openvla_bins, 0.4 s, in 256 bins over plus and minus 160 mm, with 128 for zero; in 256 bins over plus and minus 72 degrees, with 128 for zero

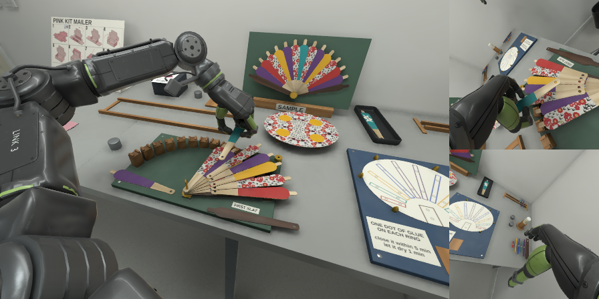R 557 47 84, 0 77 64, 58 -52 63, 96, tips 15 -12 123, 21 106 124, 4 106 125, -13 107 122, -28 104 102. L 33 -35 518, 10 70 70, -90 -23 36, 11, tips 17 -27 106, 18 -63 107, 6 -44 70, -10 -41 62, -21 -40 56. Base. Head 35 40. Camera 1252, 0 -77 -64

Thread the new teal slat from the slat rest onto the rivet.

128 127 129 128 128 128 255 128 128 128 128 128 128 128 128 128 128 128 128 128 128 128 127 128 129 127 128 128 26 128 128 128 128 128 128 128 128 128 128 128 128 128 128 128 126 127 129 128 128
